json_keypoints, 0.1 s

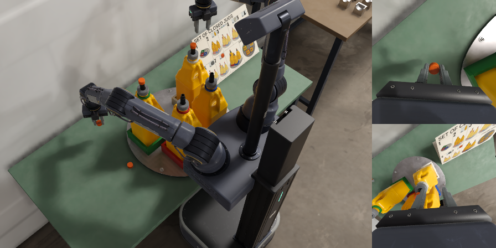R 462 -213 465, 0 0 -100, -38 -93 0, 43. L 632 309 98, 1 0 -100, -60 -80 0, 26. Base. Camera -451 778 1620, 42 -41 -81, -70 -71 0
{"right": {"points": [461.9, -212.9, 585.2, 474.0, -183.6, 465.3, 450.3, -241.5, 465.1]}, "left": {"points": [631.2, 309.5, 217.7, 618.3, 290.9, 97.6, 645.9, 327.5, 97.8]}, "base": [0.0, 0.0, 0.000]}

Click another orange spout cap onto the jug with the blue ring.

{"right": {"points": [468.7, -260.0, 592.6, 480.7, -230.9, 472.7, 457.0, -288.8, 472.6]}, "left": {"points": [624.7, 282.9, 266.8, 618.9, 274.4, 146.9, 631.0, 290.3, 146.8]}}
